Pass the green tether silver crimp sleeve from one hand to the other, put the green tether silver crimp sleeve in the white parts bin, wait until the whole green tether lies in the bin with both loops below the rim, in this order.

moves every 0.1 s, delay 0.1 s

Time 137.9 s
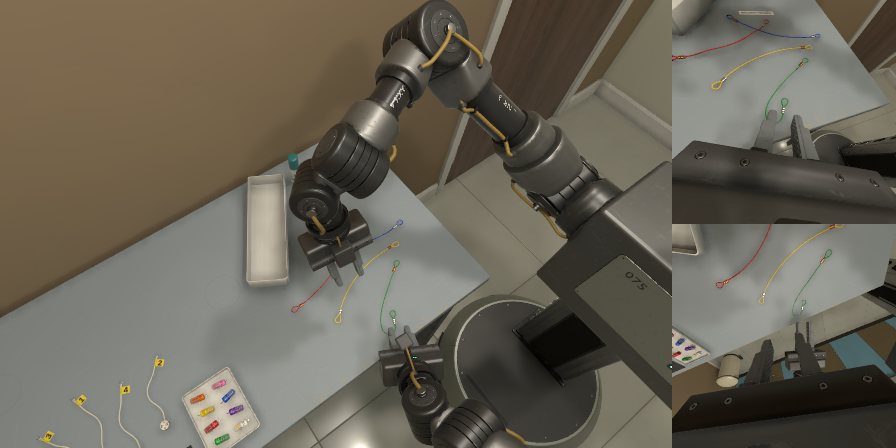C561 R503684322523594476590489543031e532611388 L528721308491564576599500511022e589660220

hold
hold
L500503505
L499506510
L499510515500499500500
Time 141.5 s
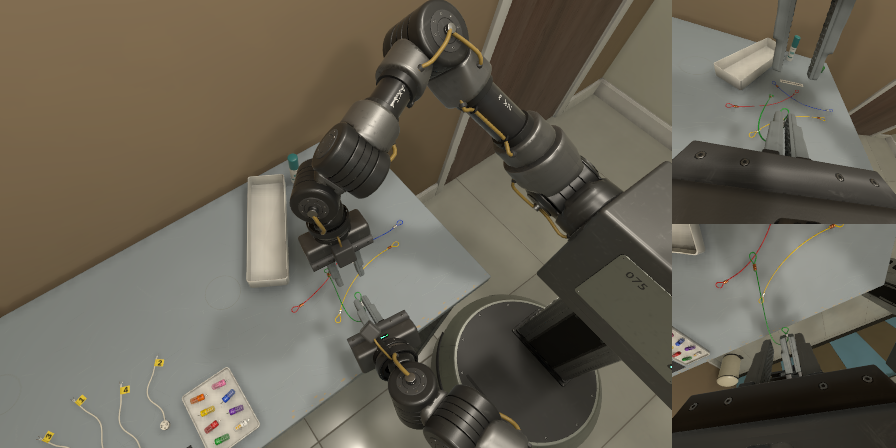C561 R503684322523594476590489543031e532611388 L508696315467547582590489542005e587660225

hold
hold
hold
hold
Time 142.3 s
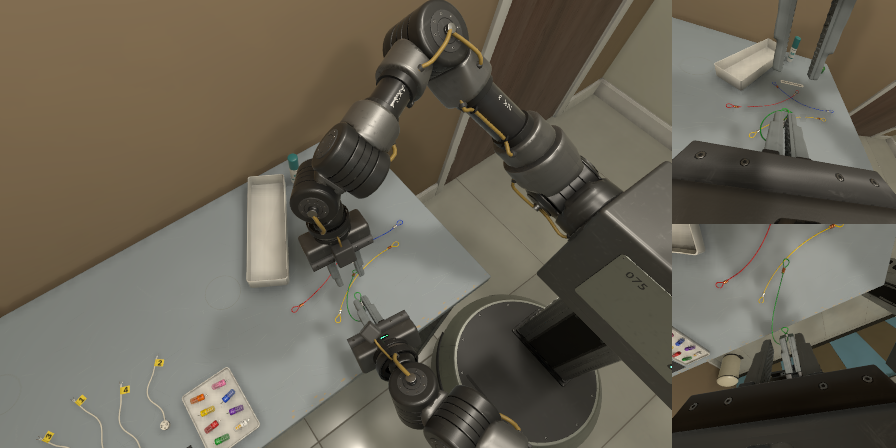C561 R503684322523594476590489543031e532611388 L508696315467547582590489542005e587660225

hold
hold
hold
hold
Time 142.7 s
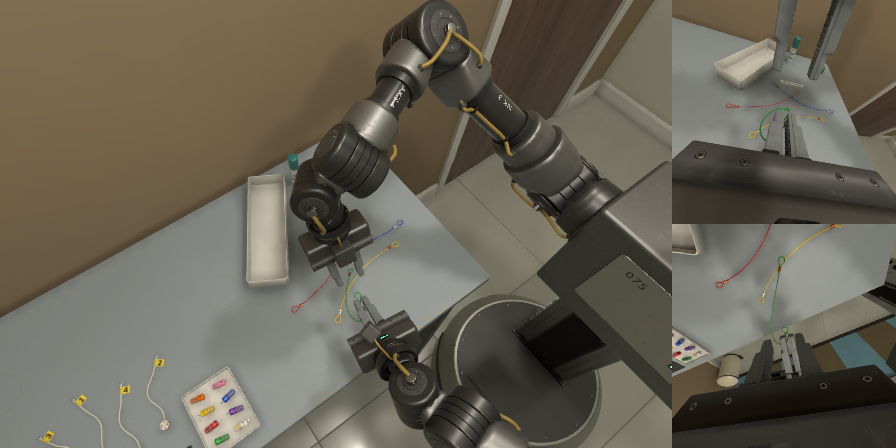C561 R503684322523594476590489543031e532611388 L508696315467547582590489542005e587660225

hold
hold
hold
hold
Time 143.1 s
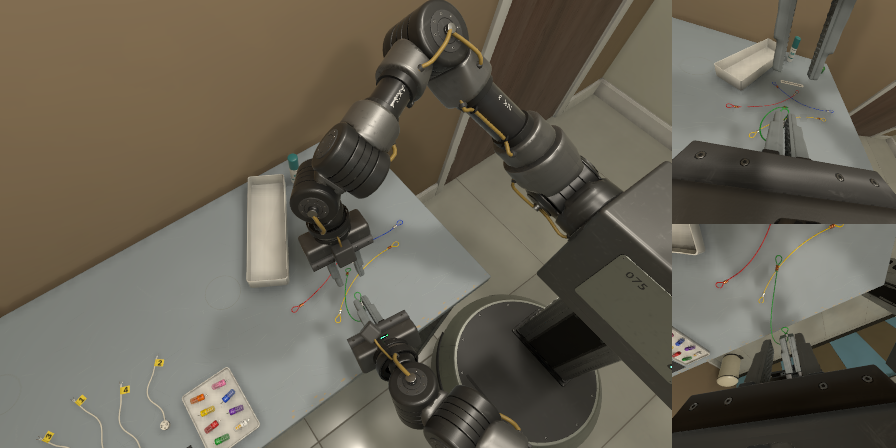C561 R503684322523594476590489543031e532611388 L508696315467547582590489542005e587660225

hold
hold
hold
hold
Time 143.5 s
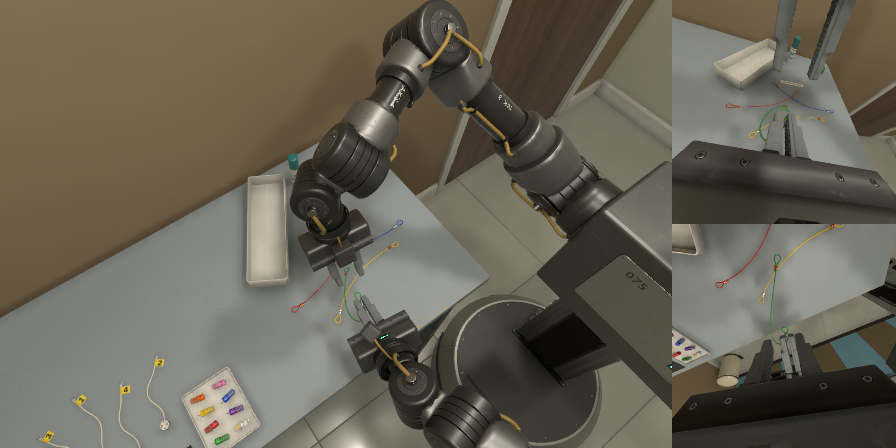C561 R503684322523594476590489543031e532611388 L508696315467547582590489542005e587660225

hold
hold
R501501500
R502506498
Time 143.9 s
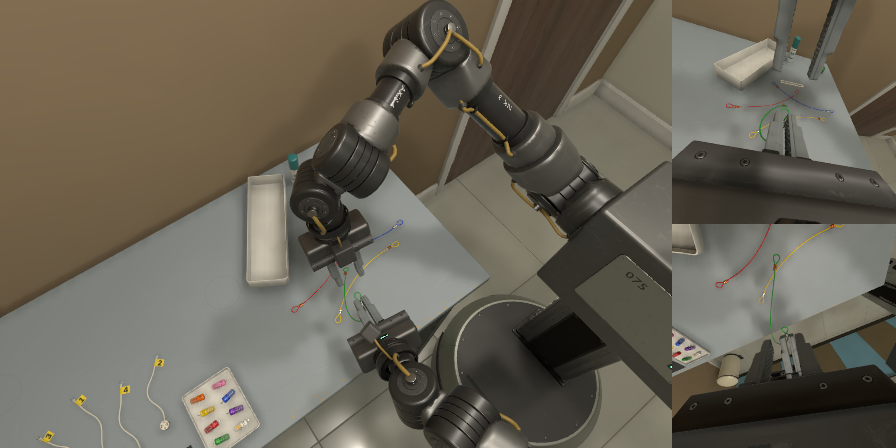C561 R503684322523594476590489543031e532611388 L508696315467547582590489542005e587660225

R504512497500500500497
R506521495501500500500
R507526494
R506524493
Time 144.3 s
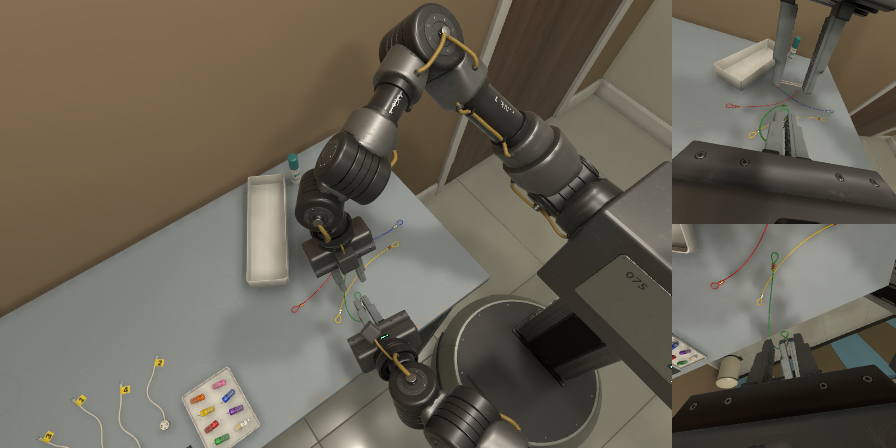C561 R505690321523595477590489543028e531613388 L508696315467547582590489542005e587660225

R505519495
R504514496
R504511498
R502506498
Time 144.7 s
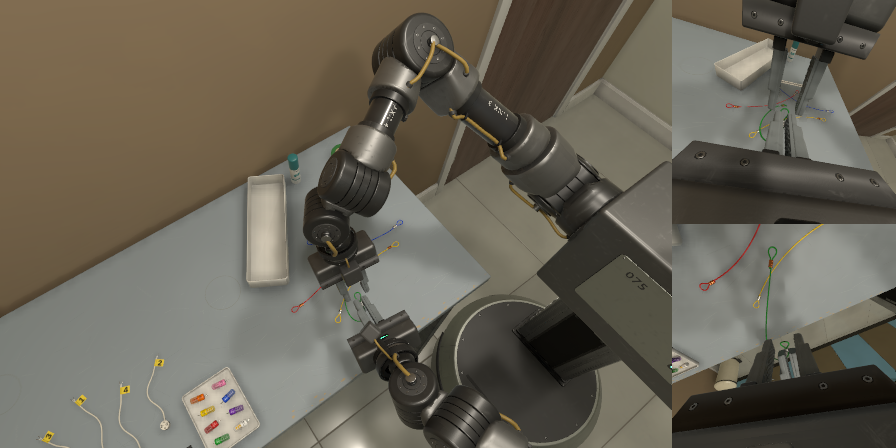C561 R507697319523595477590489542028e528617388 L508696315467547582590489542005e587660225

hold
hold
hold
R500500500500500500472
hold
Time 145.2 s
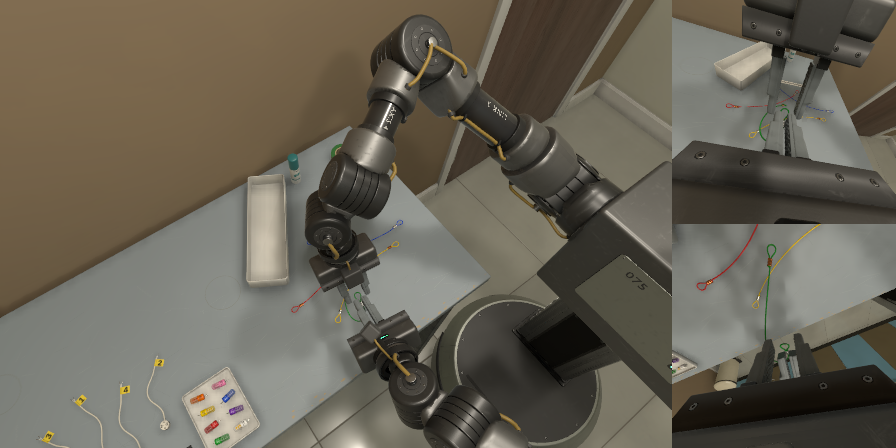C561 R507698319523595477590489543028e527618388 L508696315467547582590489542005e587660225

hold
hold
hold
hold
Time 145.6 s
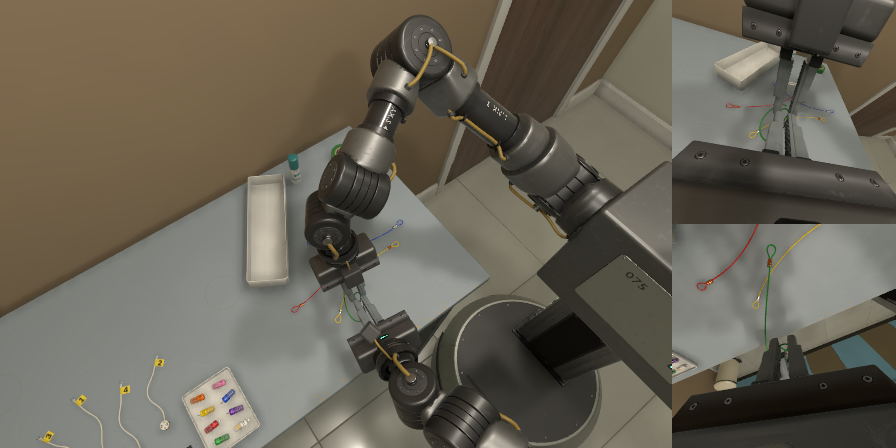C561 R507698319523595477590489543011e527618388 L508696315467547582590489542005e587660225

L501500500500500500515
hold
hold
hold
hold
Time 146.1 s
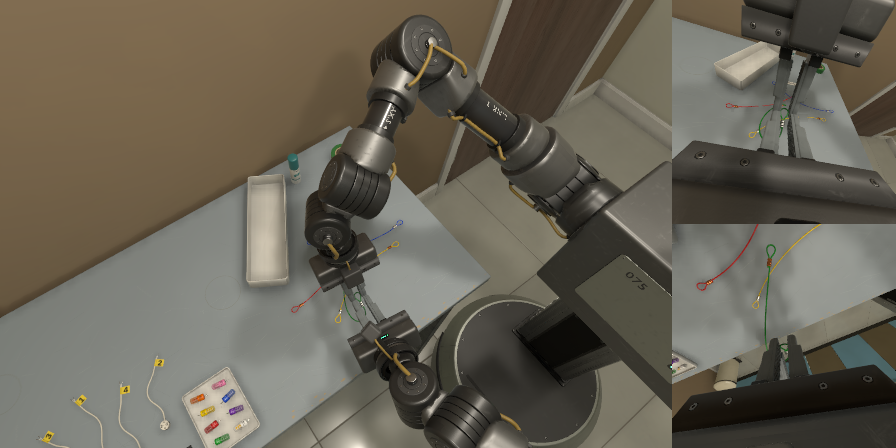C561 R507698319523595477590489543011e527618388 L508696315467547582590489542020e587660225

hold
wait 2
L502496494
L505492487500500500511
L510484474
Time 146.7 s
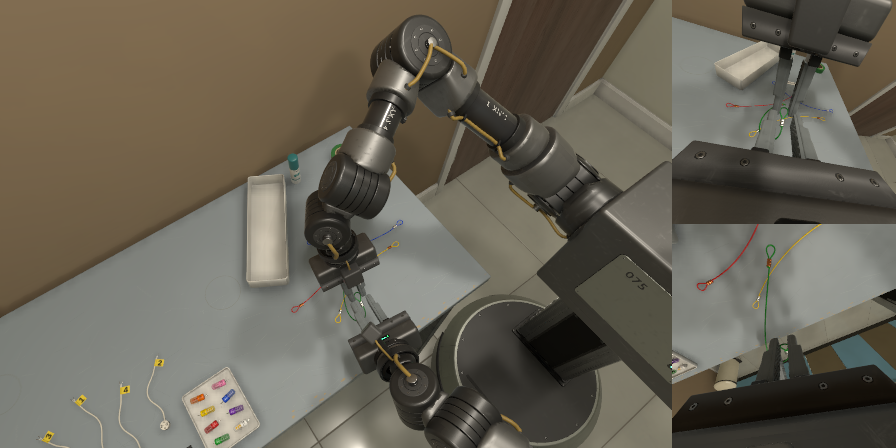C561 R507698319523595477590489543011e527618388 L509695314467547582590489543020e587660224

L515479464500500500540
R498499503 L518474457
R495498507500501499500 L518475458500501500534
R488496514499502497500 L514480467
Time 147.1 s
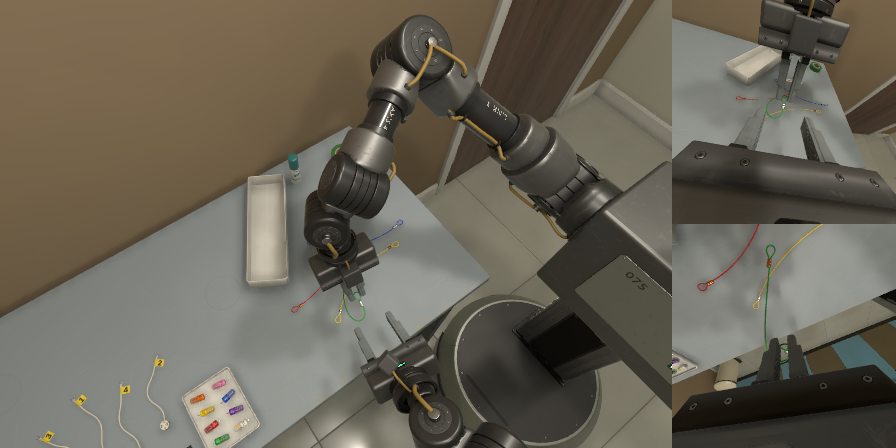C561 R506698319523595477590489542011e527618388 L514687301467547582590489543058e593655213

R481494520498503496500 L509487478
R472493528498504495500e500505507 L504495490
R466492534498505495500 L501498497
R462491538498504496500
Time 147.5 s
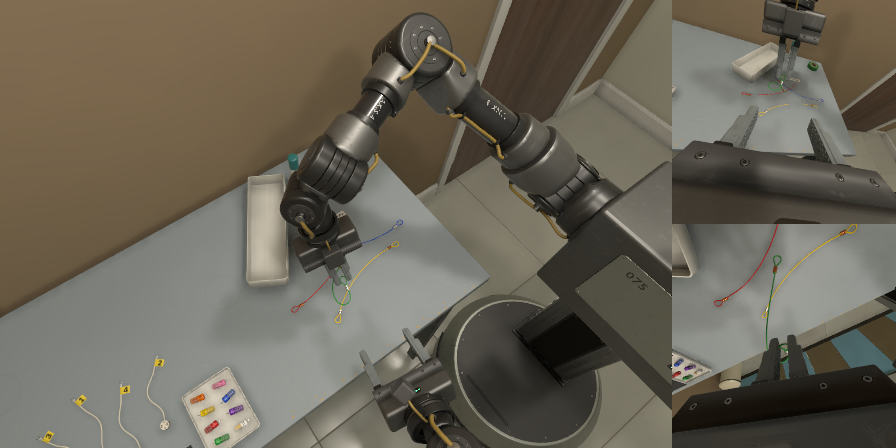C561 R499696328527592473591485539011e528619391 L517683293467547582590489542070e598652205

R461490540498504499500
R460489541498503501500
R459490541499502503500
R458490541501500505500
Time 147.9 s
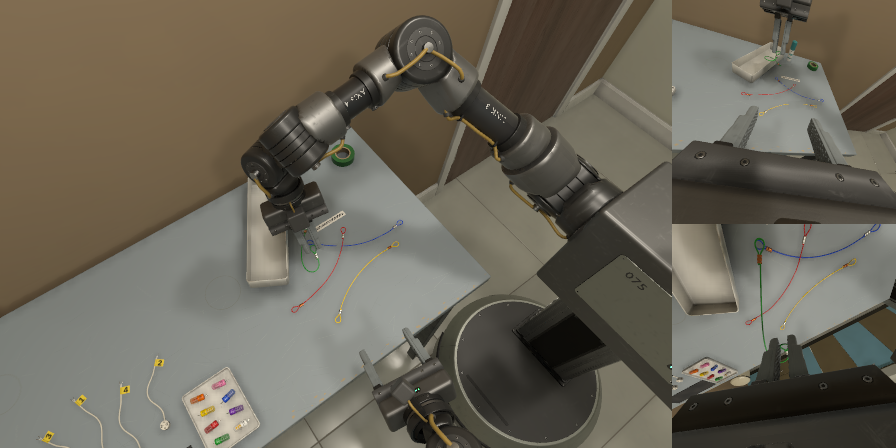C561 R484692343527591469592484535011e528618390 L517683293467547582590489542070e598652205

R458492541502498507500
R460492540503497508500
R463494538503497507500e493504482
R469499532502497505500e492508489
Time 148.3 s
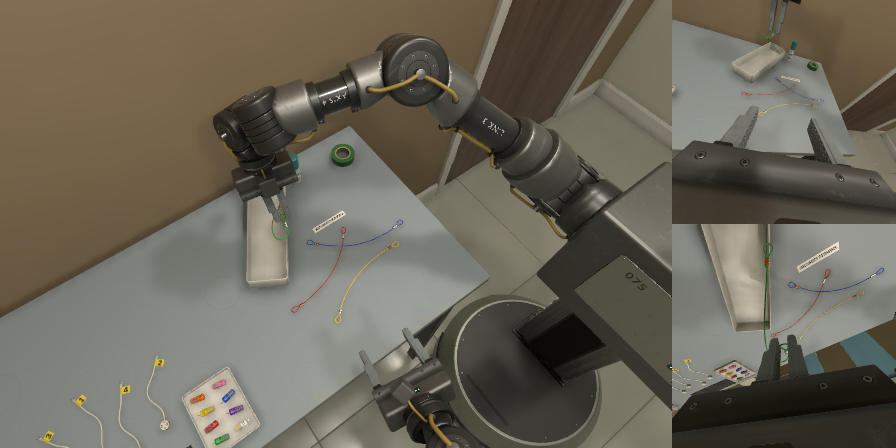C561 R469689359521593471593491537011e526617381 L517683293467547582590489542070e598652205

R475505526502498503500e491512495
R483507518
R489506511
R495503505
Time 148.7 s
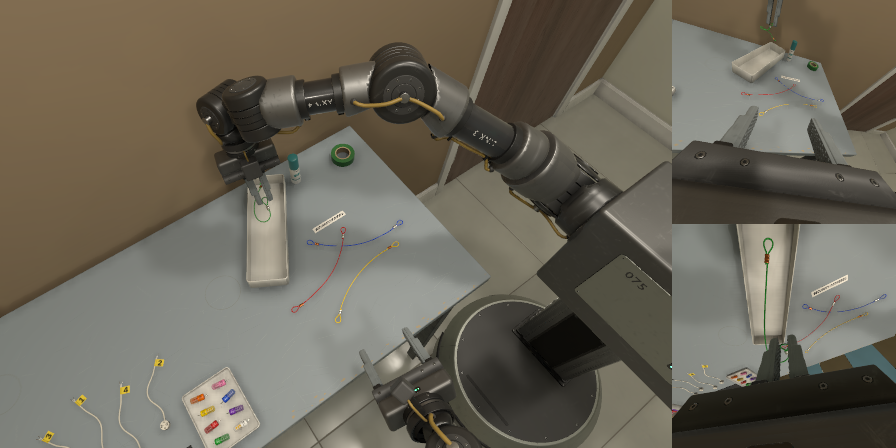C561 R460690368518595473592493538011e523621378 L517683293467547582590489542070e598652205

hold
hold
hold
hold
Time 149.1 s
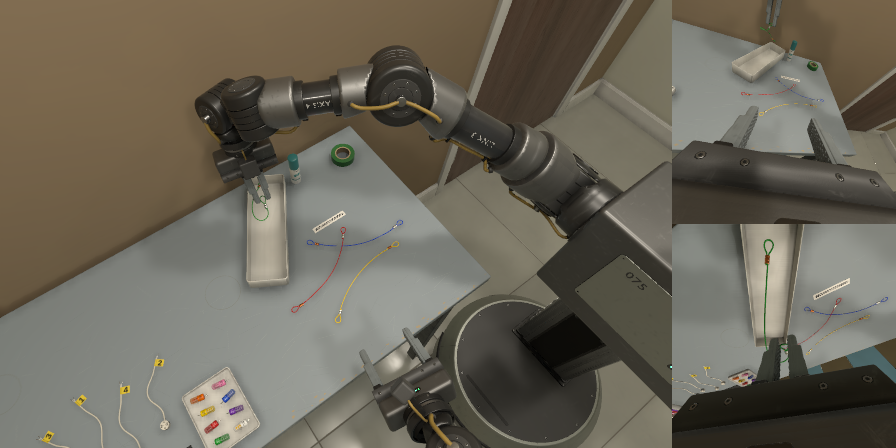C561 R459690369518595473592494538011e522622378 L517683293467547582590489542070e598652205

hold
hold
hold
hold
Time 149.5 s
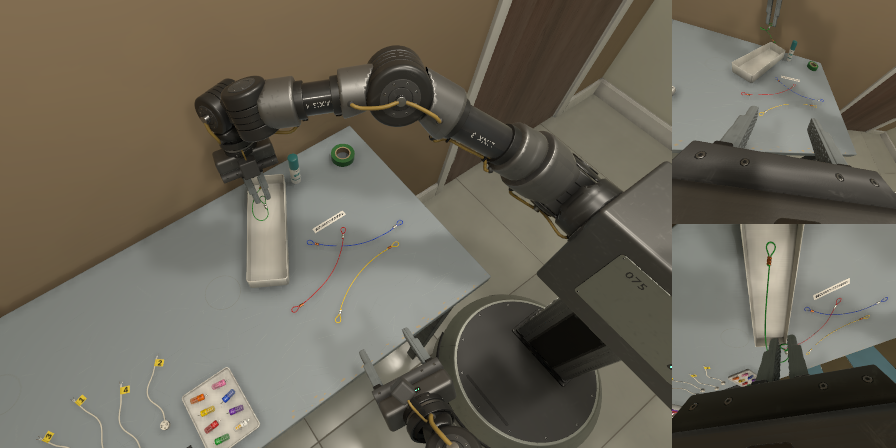C561 R459690369518595473592494538011e522622378 L517683293467547582590489542070e598652205

hold
hold
hold
R500506500
R500514500
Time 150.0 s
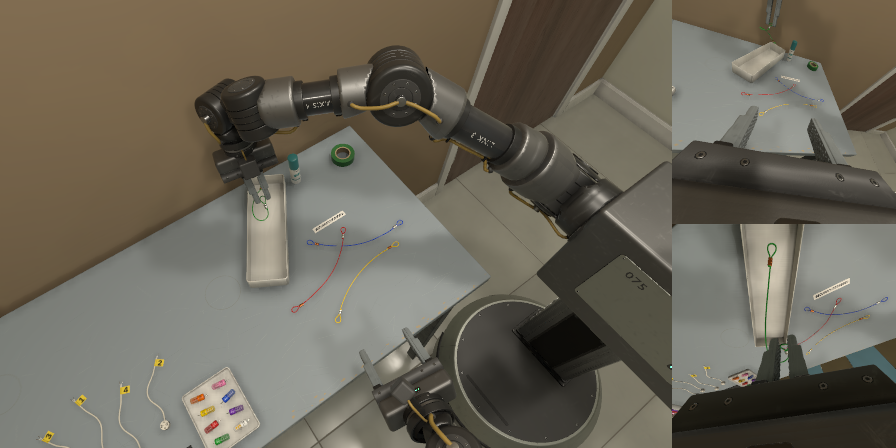C561 R459690369518595473592494538011e522622378 L517683293467547582590489542070e598652205

R500525500
R500533499
R500538498
R500540496
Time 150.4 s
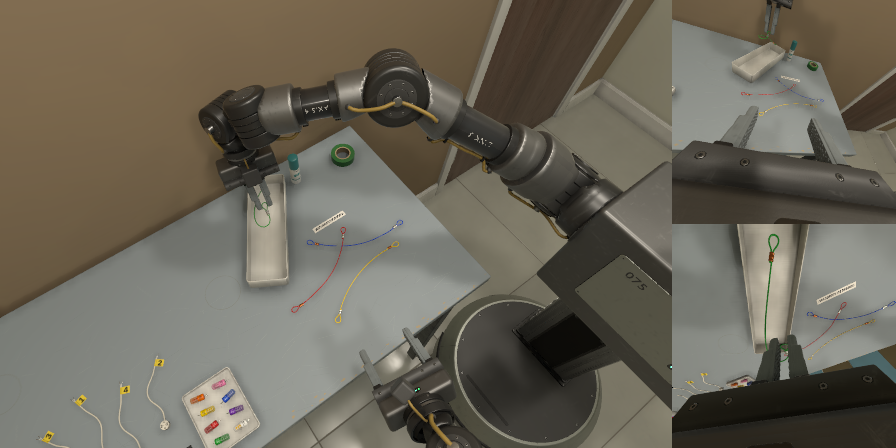C561 R459699369518595473592493539011e521625380 L517683293467547582590489542070e598652205

R500541494
R500542492
R500539492
R500534493
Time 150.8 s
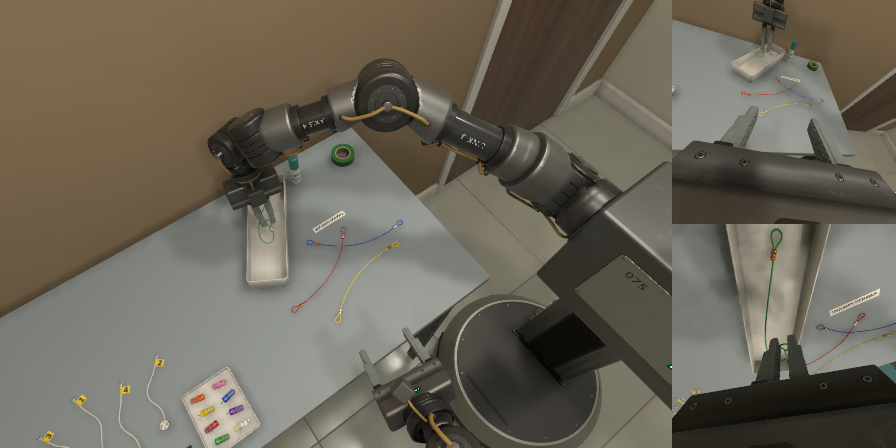C561 R459714367518595473592493539011e518632383 L517683293467547582590489542070e598652205

R500525496499500501500
R500518499
R500509500
hold
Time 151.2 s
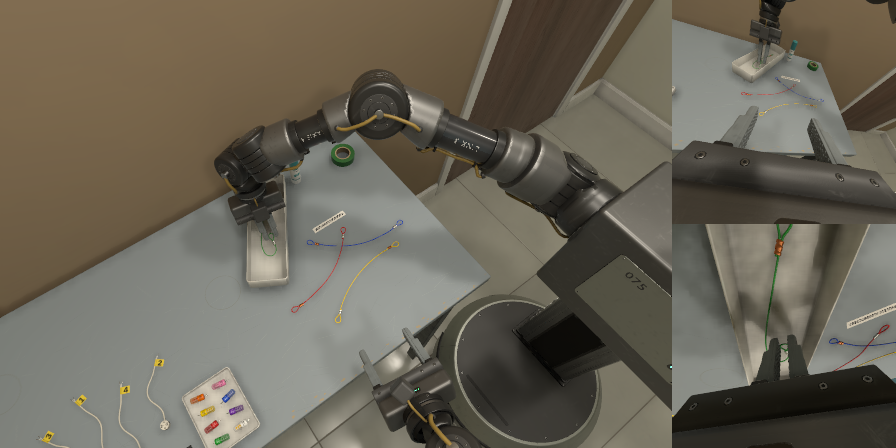C561 R459725365518595473592494539011e516638384 L517683293467547582590489542070e598652205

hold
hold
hold
hold
R500500500500500500515
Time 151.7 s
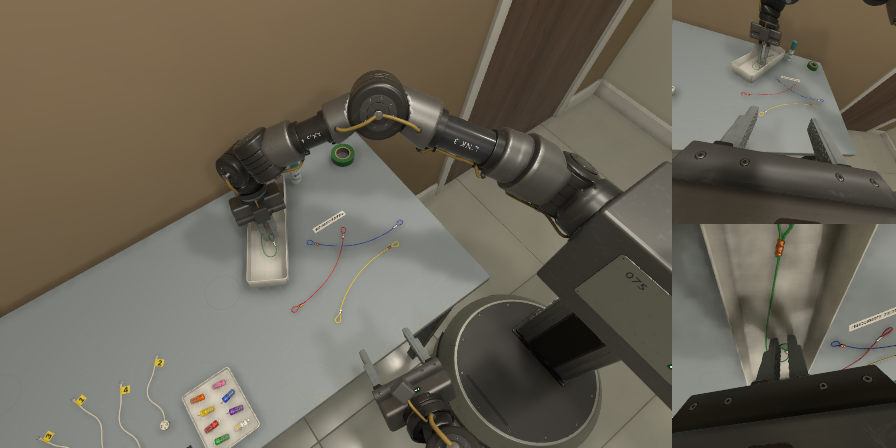C561 R459726365517595473592494539011e516639384 L517683293467547582590489542070e598652205

R500499500500500500510
hold
hold
hold
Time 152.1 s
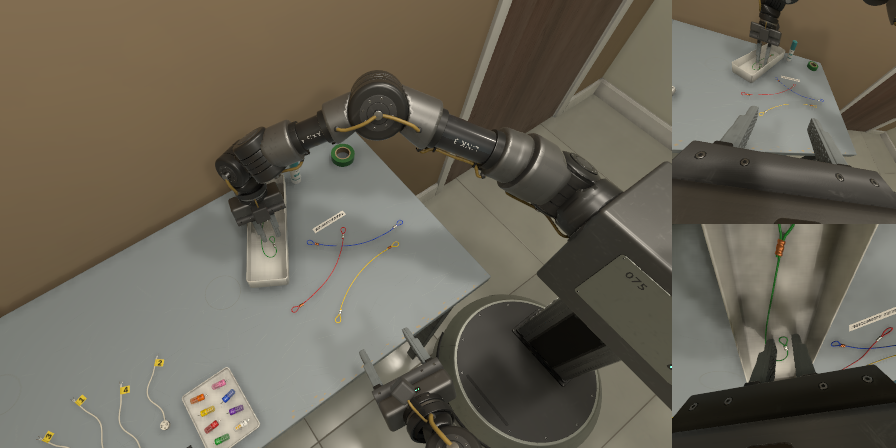C561 R459726365517595473592494539021e516639384 L517683293467547582590489542070e598652205

hold
R500497500
R499492501
R498484503
R497475505
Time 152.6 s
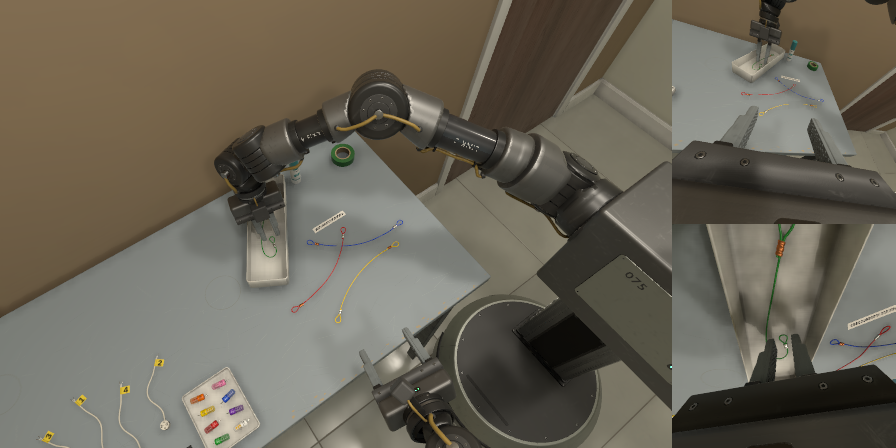C561 R458724366517595473592494539021e516638384 L517683293467547582590489542070e598652205

R496468506500500500504
R496466506
R497462505500500500530
R497456504e504486489
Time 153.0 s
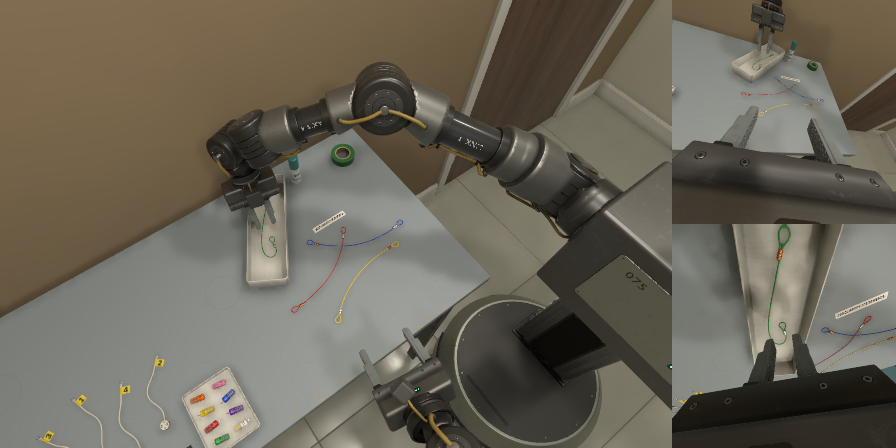C561 R457713368517595472592494538031e517633383 L517683293467547582590489542070e598652205

R498452504500500500534e505484488
R498453502e505485488
R499461502500500499514e505486492
R499473502
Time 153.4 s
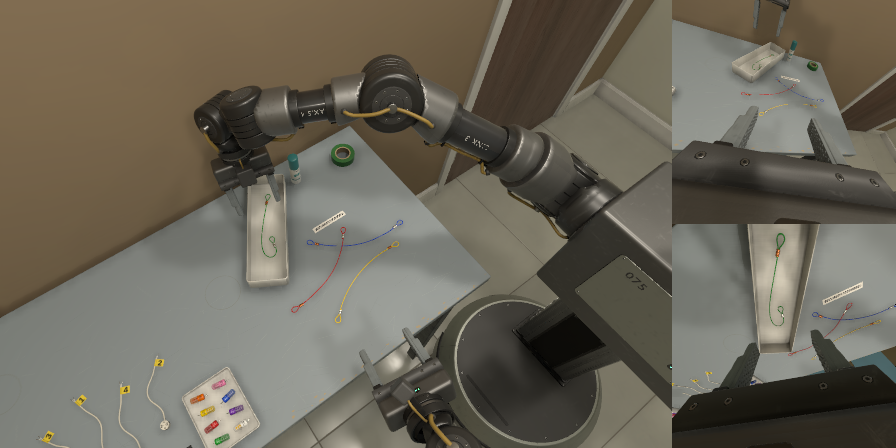C561 R456695369517595472592495538079e519627379 L517683293467547582590489542070e598652205

R500485502
hold
R500498499
hold
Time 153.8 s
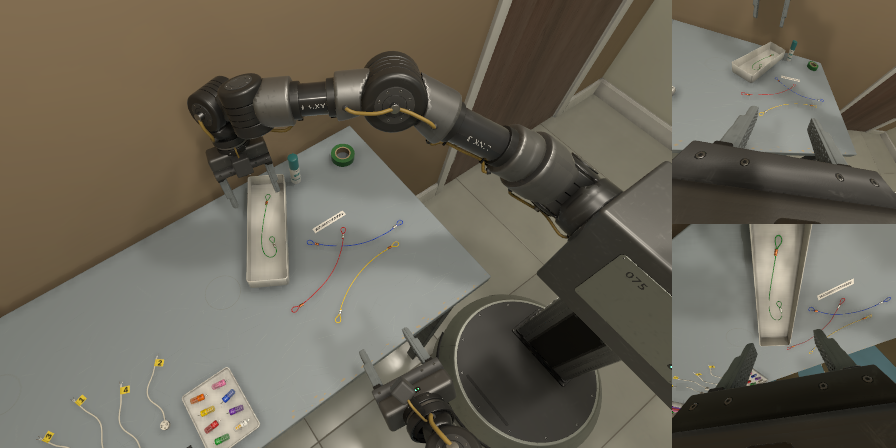C561 R456690370518594472592494538080e520625378 L517683293467547582590489542070e598652205

hold
hold
hold
hold
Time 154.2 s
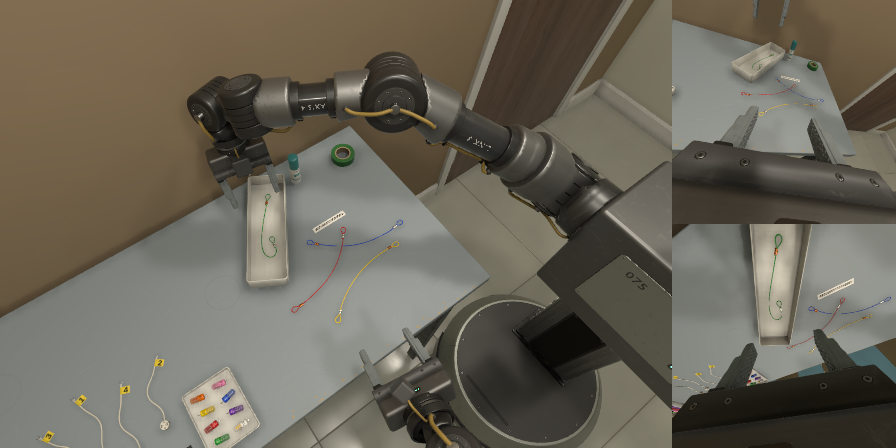C561 R456690370518594472592494538080e520625377 L517683293467547582590489542070e598652205

hold
hold
hold
hold
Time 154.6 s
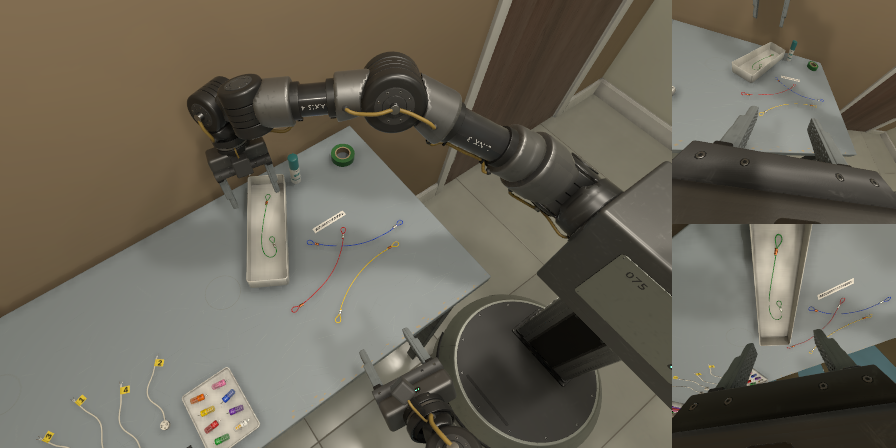C561 R456690370518594472592494538080e520625377 L517683293467547582590489542070e598652205

hold
hold
hold
hold
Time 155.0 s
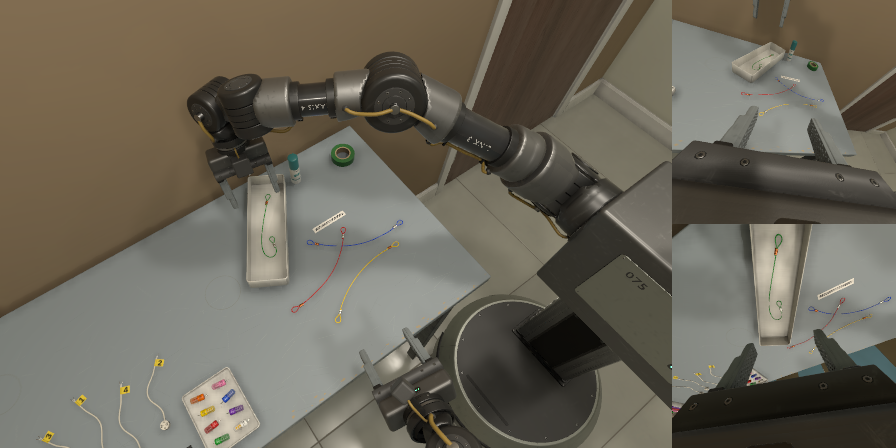C561 R456690370518594472592494538080e520625377 L517683293467547582590489542070e598652205

hold
hold
hold
hold
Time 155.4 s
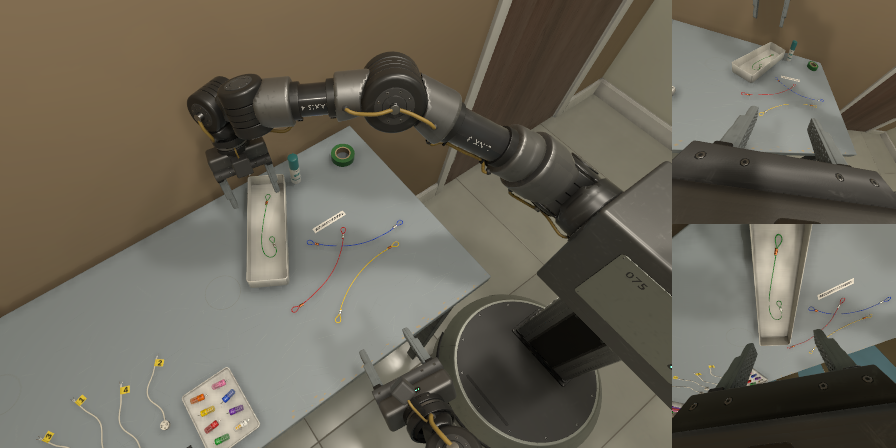C561 R456690370518594472592494538080e520625377 L517683293467547582590489542070e598652205

done
